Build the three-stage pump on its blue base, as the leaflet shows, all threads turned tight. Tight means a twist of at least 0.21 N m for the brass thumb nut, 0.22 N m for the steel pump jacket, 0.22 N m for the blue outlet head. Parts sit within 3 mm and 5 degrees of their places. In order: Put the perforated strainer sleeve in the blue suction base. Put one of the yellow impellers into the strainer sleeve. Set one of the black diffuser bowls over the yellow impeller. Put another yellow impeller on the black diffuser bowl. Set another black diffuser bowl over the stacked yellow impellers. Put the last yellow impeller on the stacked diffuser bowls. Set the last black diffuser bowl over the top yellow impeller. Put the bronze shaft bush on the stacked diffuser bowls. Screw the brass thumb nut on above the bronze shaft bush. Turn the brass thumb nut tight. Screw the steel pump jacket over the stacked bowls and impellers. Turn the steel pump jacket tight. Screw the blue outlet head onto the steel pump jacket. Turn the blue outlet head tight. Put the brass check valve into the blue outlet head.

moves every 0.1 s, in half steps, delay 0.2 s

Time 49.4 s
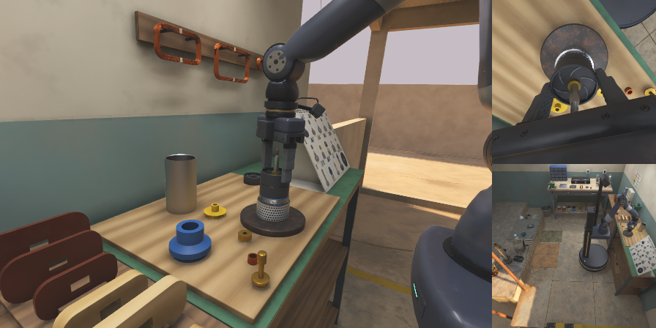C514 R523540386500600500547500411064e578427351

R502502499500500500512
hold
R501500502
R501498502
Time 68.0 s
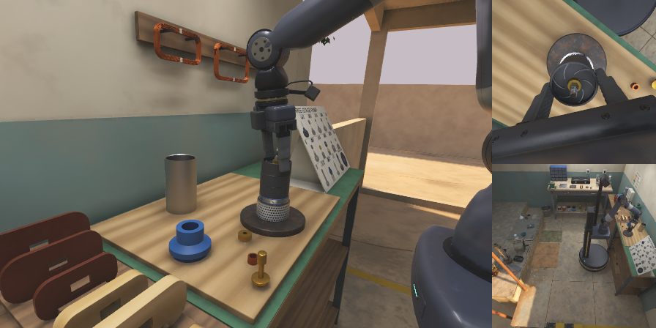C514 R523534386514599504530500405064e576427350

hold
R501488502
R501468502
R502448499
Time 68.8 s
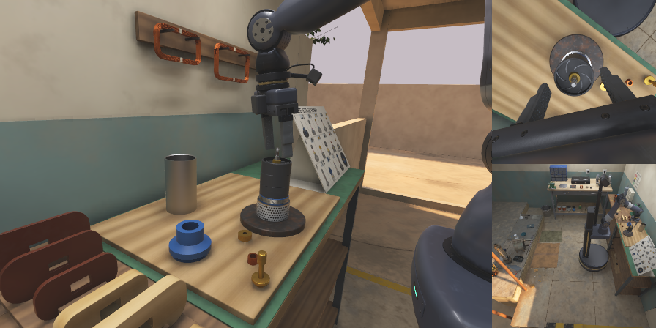C514 R523522385514599505531500405076e582424346

R478524427497462506500
R477546421495460507460
R476558424493462508500
R478566430494464506500
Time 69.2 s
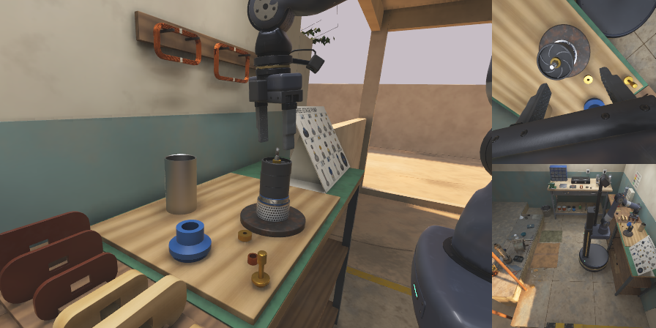C514 R519523372508599505553500415076e583424341

R480570433494466506500
R480576438494468506500
R484580445494472506500
R487580454495476503500
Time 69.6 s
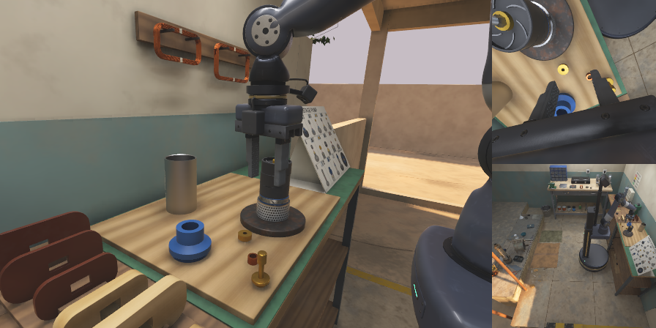C514 R514538357503600503574500432042e575426340

R492576466497482502500
R494564478497488502500
R497544490
R501524497
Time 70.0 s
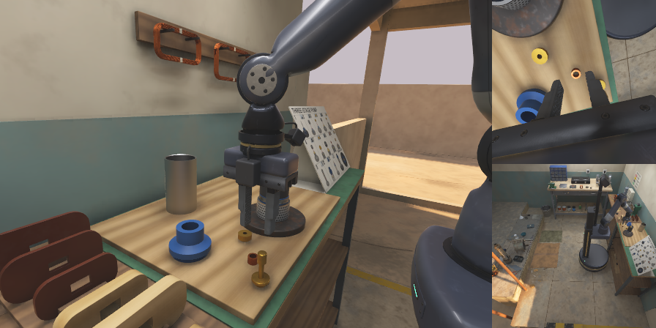C514 R511555347501600501584499445036e563431339

hold
hold
hold
R500508500
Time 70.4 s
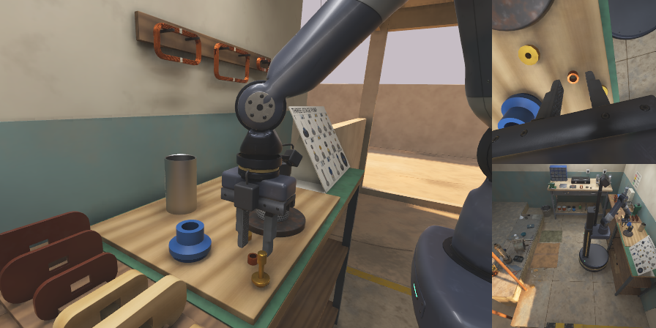C514 R510560346500600500584500446036e561433339

R498518501
R498522501
R500518500501500502493
R502512499
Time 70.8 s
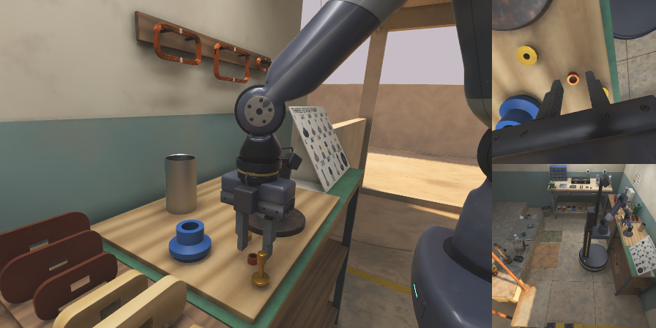C514 R510562346501600500584499446036e559434339

R500506500
R501504502
hold
R503498501
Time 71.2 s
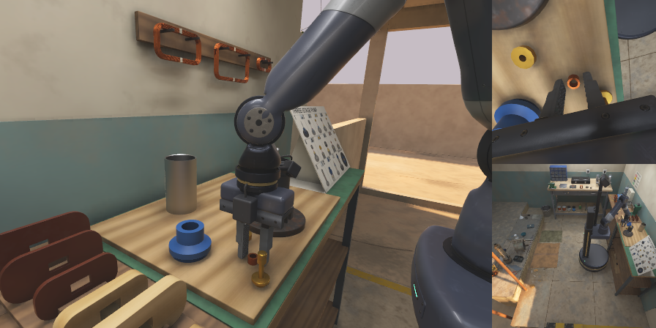C514 R510565346500600500584500446029e557435340

R503498501500500500482
hold
hold
hold
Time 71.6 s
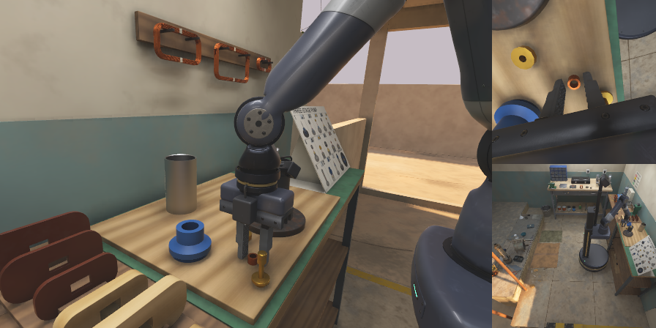C514 R510565346500600500584500446026e556435340

R503494501500500500491
R503476501500500500491
R502452503500500500492
R505426513
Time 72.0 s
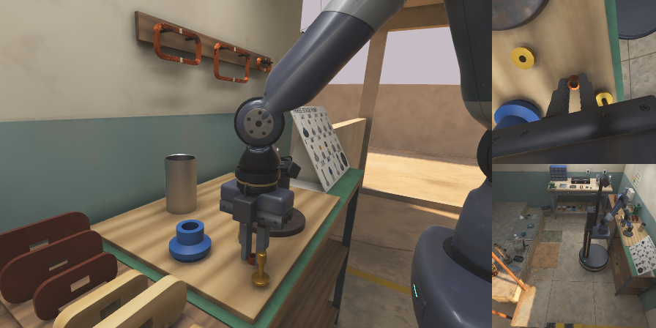C514 R510564346500600500584500446017e558434339

R511406526
R514404540
R518410552
R523418563
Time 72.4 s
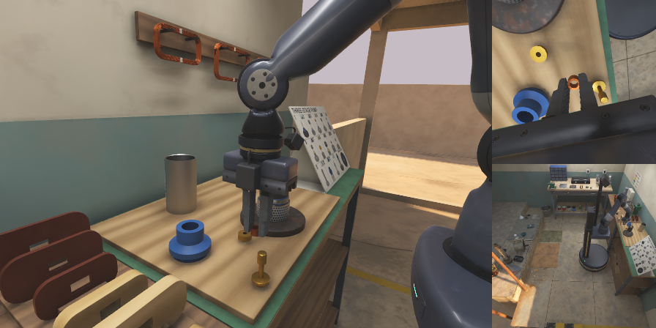C514 R511550349500600500584500446017e568429339

R525424571
R526434577
R528440583500500500500
R528452583
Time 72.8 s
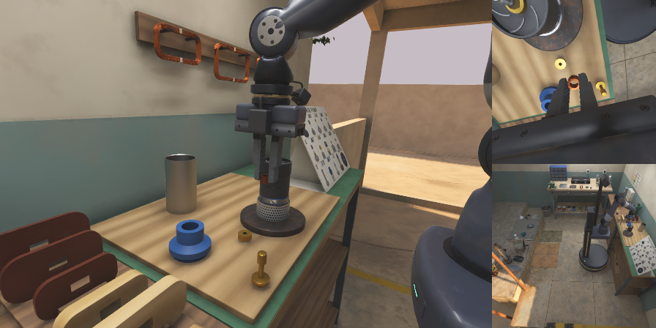C514 R516530364500600500584500446017e584423341

R527462582
R521480564
R515496542
R508502521
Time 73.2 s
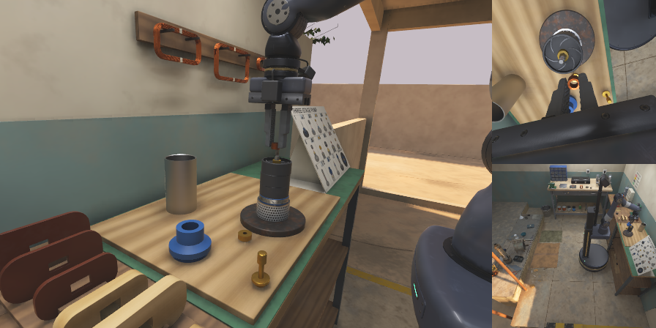C514 R522520382500600500584500446017e587423344

hold
hold
hold
hold
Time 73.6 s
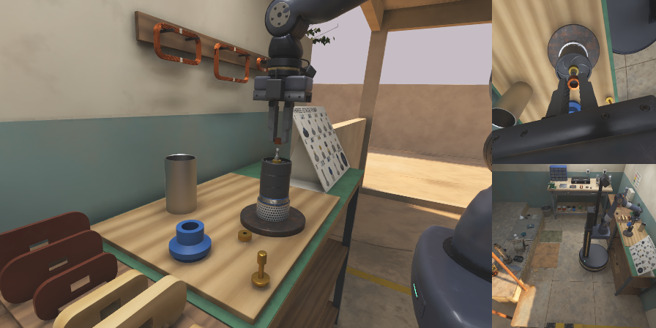C514 R523520386500600500584500446017e587423345

R500508500500500500504
R500516500
R501522502
R501522502
R500522500
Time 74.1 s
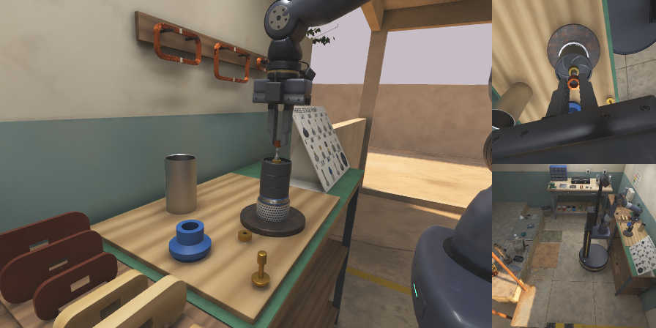C514 R523523386500600500584500446017e586424346

R502522499
R502520499
R503514501
R501506502
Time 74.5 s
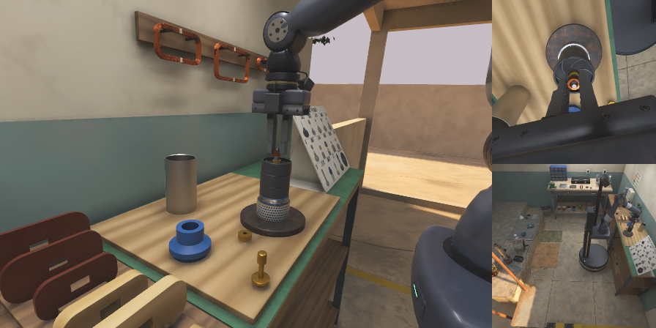C514 R523528386500600500584500446017e584424347

hold
hold
R500500500500500500511
hold
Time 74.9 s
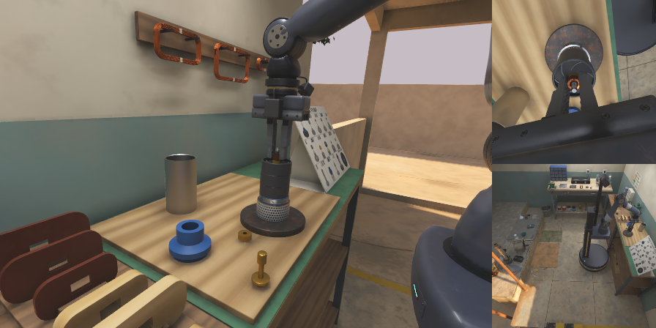C514 R523529386500600500584500446017e583424348

hold
hold
R503488501500500500518
R503466501
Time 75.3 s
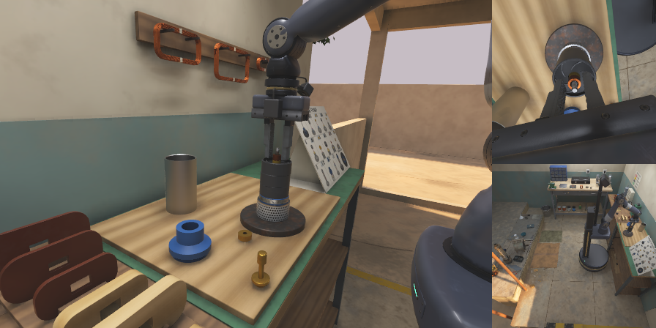C514 R523529386500600500584500446028e583424348

R495456491500506500500
R486464476500516500500
R472492456500528500500
R459524441500540500500
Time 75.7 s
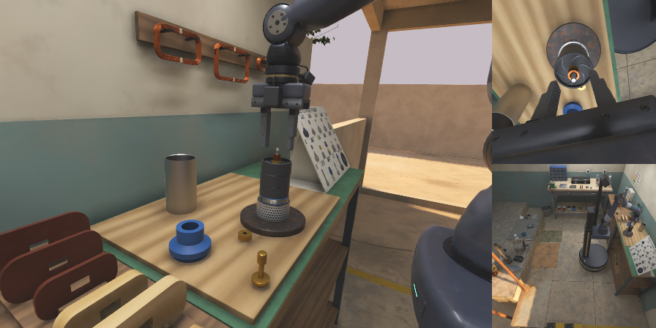C514 R521522384500600500581500442046e586423345

R456554436500544500500
R459574441500542500500
R467586452498534501500
R474594464498526501500
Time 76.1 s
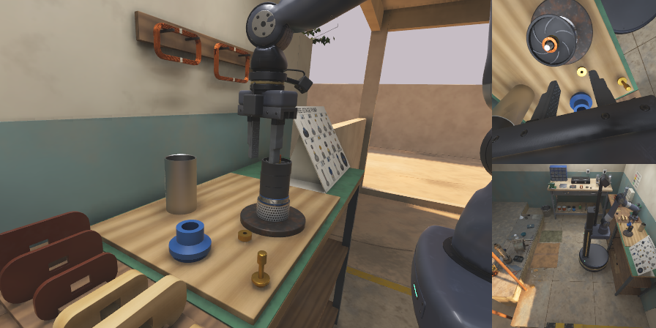C514 R512532371501600501560500420046e577426344

R482592473499518503500
R488586484501512502500
R496568493500506500500
R501546497
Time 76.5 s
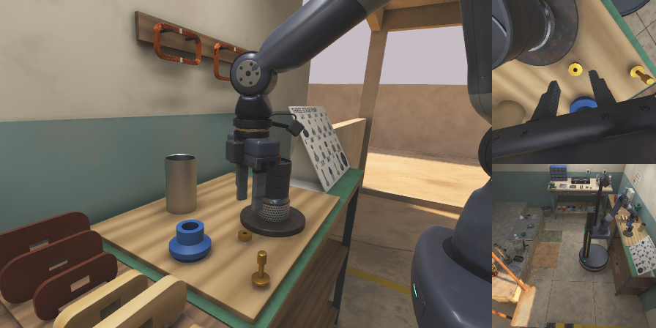C514 R507552364500600500547500412046e563432346

R502522499
R502508499
hold
hold
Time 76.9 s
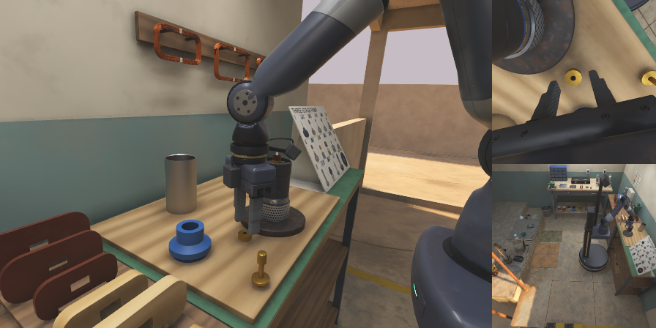C514 R507559364500600500546500411046e559435348

R501510502
R499522503
R499524503
R501522502500500500493
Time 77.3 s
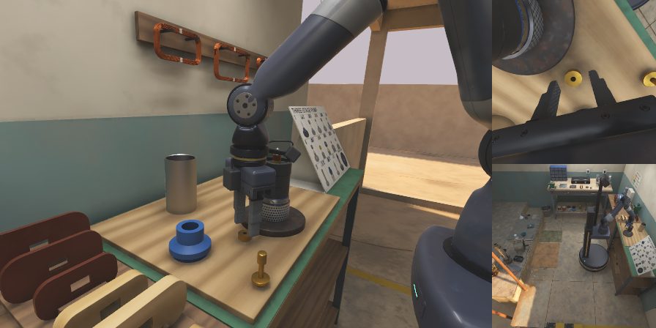C514 R507560364500600500546500411046e558435348

R500514500
R502508499500500500478
hold
R503500501
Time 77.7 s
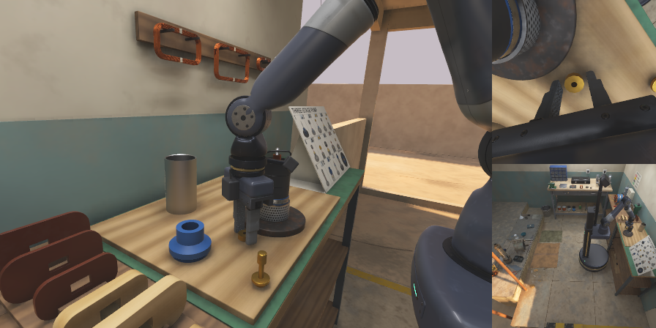C514 R507565364500600500546500411035e555438349

hold
R503496501500500500490
R503476501500500500490
R503452501500498500490
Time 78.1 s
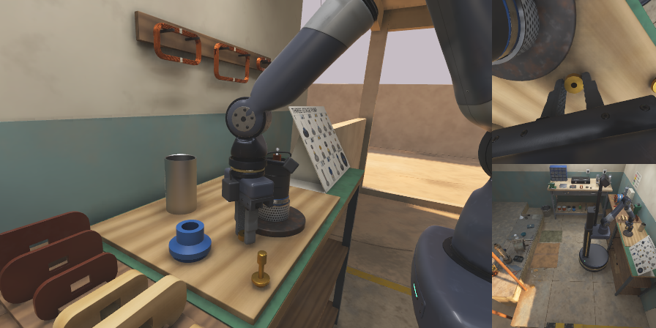C514 R507565364500600500546500411026e555438349

R504426502500494500500
R507406508500488500500
R511398512498480501500
R516398519500470500500
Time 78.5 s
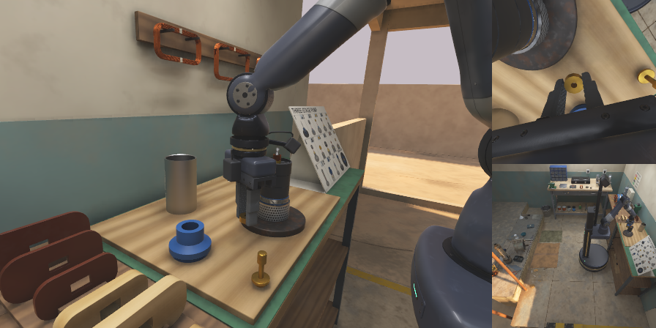C514 R507550365500600500551500414026e564431346

R520404526500454500500
R525410532500440500500
R530426536500432500500
R530442540500428500500
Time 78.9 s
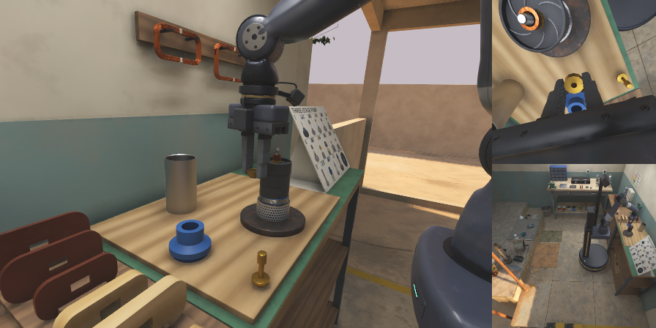C514 R511531369500600500572500431026e575426344

R531458542500426500500
R530472540500426500500
R530484540500424500500
R528494539500428500500
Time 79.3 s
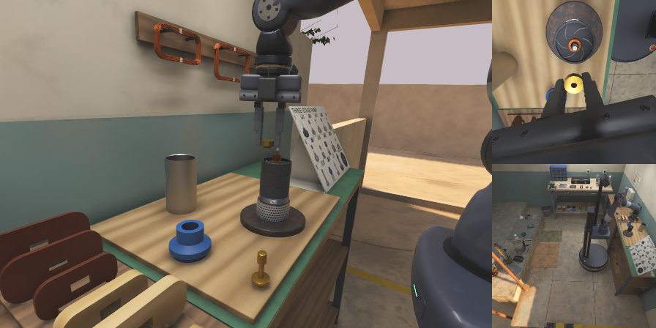C514 R517520378500600500597500478026e585423344

R523504531502444499500
R518510522502460499500
R509508511500478500500
hold
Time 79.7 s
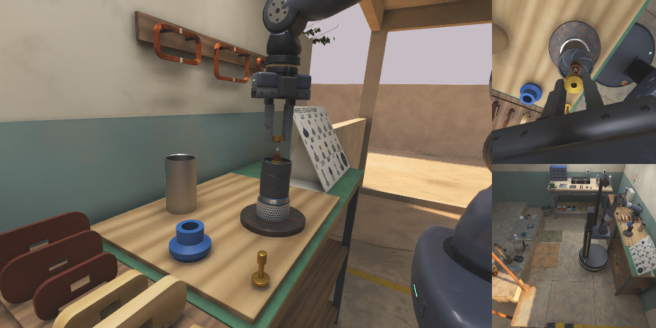C514 R523520386500600500596500527026e587423345

hold
R502500499
R502502499500500500504
R500506500
R500514500
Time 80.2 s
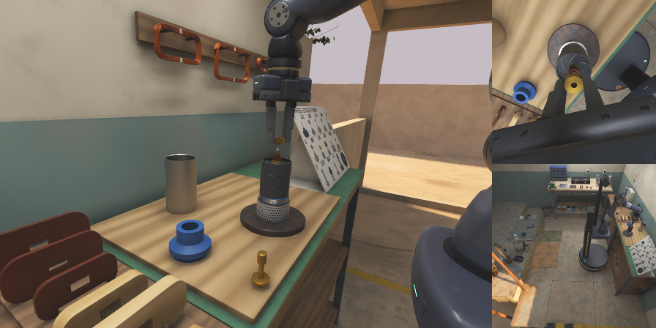C514 R523520386500600500595500530026e587423345

R500518500
R502518499
R501516502
R501512502
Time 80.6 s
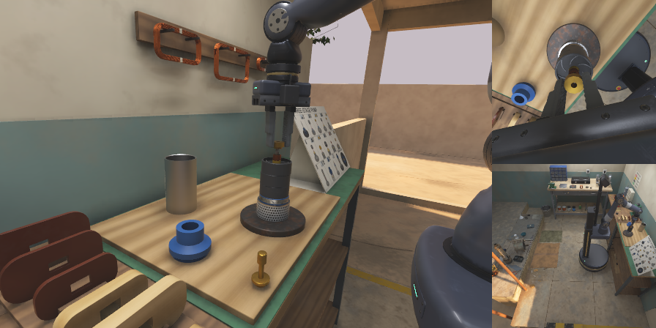C514 R523523386500600500595500530026e585424346

hold
hold
R503506501500546500500
R503506501500592500500
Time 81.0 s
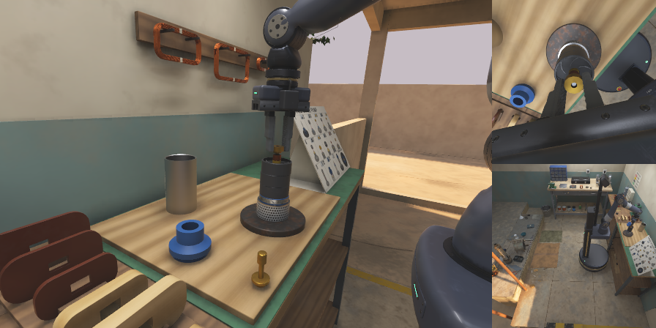C514 R523525386500600500595500530026e585424347

R503506501500610500500
R503506501500610500500
R500506500500610500500
R500506500502610499500
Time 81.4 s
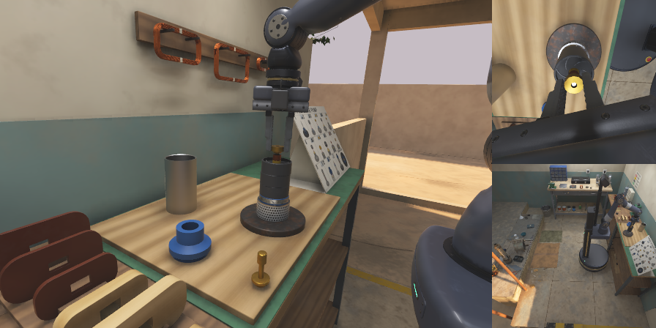C514 R523525386500600500595500468026e585424347

R501506502500610500500
R501506502500610500500
R501506502500612500500
R501506502500612500500
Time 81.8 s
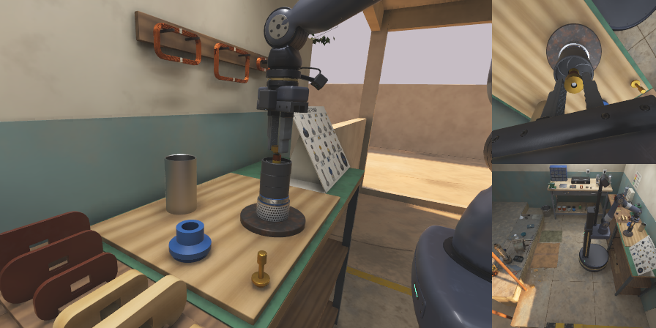C514 R523525386500600500542500409026e585424347

R501506502500610500500
R501506502500612500500
R501506502500610500500
R501504502500610500500
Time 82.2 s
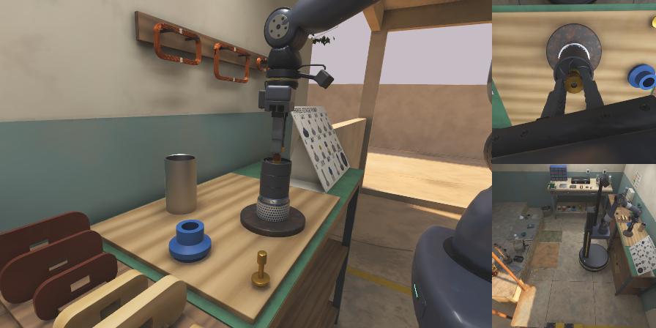C514 R523525386500600500461500408026e585424346

R501504502500610500500
R501504502500612500500
R501504502500610500500
R501504502500610500500
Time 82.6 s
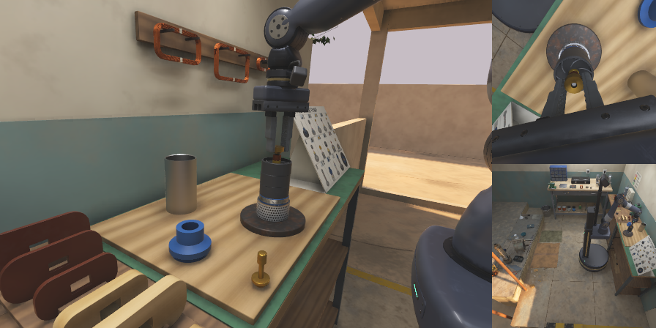C514 R523525386500600500403500475026e585424346

R501504502500610500500
R501504502500612500500
R501504502500610500500
R501504502499610498500
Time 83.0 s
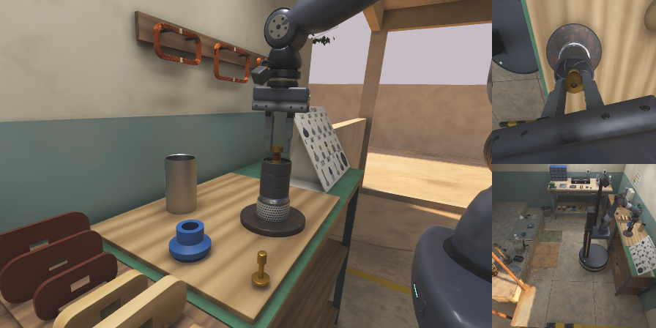C514 R523525386500600500416499554026e585424346

R503504501499612498500
R503504501500612500500
R503504501500610500500
R503504501500604500500
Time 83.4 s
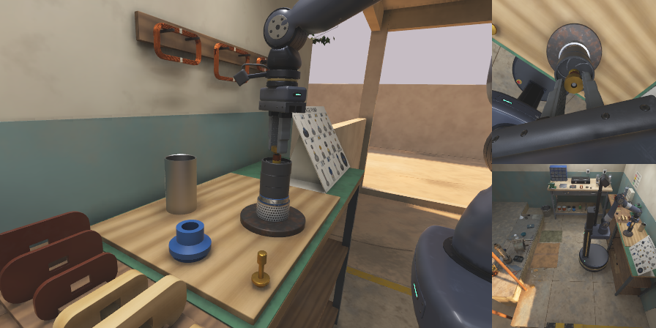C514 R523525386500600500481500598026e585424347

R503504501502564499500
R503504501500524500500
hold
hold
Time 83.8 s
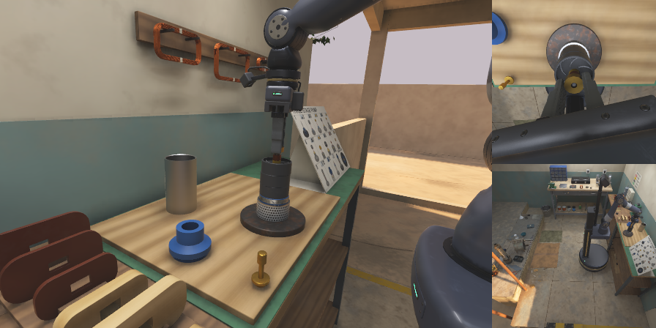C514 R523525386499600500530500595026e585424346

R503504501499500498510
hold
hold
hold
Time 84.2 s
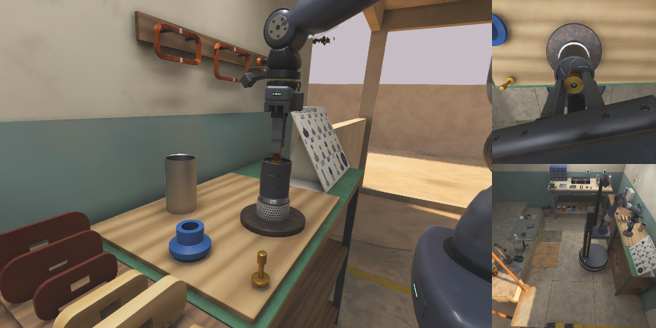C514 R523526386500600500530500595036e585424347

R500498500500494500500
R500498500500456500500
R500500500501416502500
R503500501501396502500
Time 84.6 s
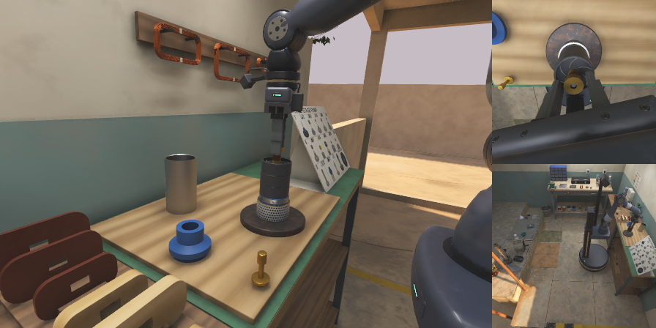C514 R523526386500600500517500598036e584424347

R503498501500392500500
R502498499500392500500
R500500500500394500500
R501500502500392500500
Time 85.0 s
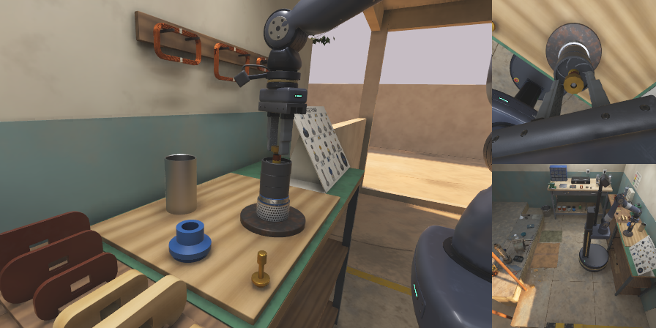C514 R523526386500600500442500582036e585424347

R503500501499392498500
R502498499497394499500
R500498500498394501500
R501500502500394500500
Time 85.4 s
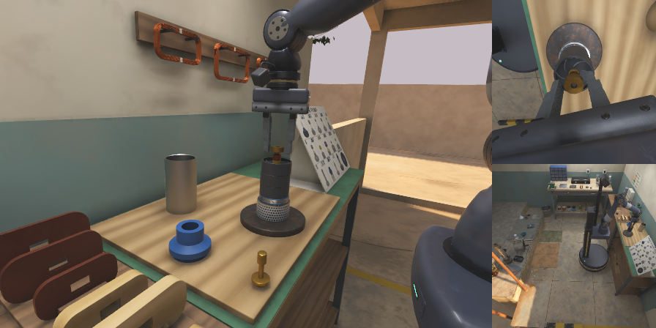C514 R523526386500600500403500524036e585424347

R503500501500394500500
R502498499500392500500
R502498499498394501500
R500500500498392501500
